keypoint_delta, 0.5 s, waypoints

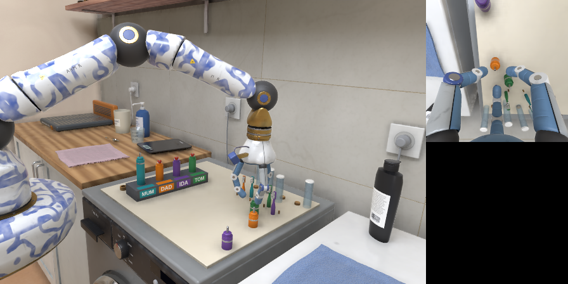R 116 343 767, -1 100 0, -26 0 97, 39, tips 0 -27 147, 24 14 147, -24 14 147. Base. Camera 441, 1 26 97, 100 -3 0

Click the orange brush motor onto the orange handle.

R505511497502500496500501504t500500500i500500500m499500500 B500500500
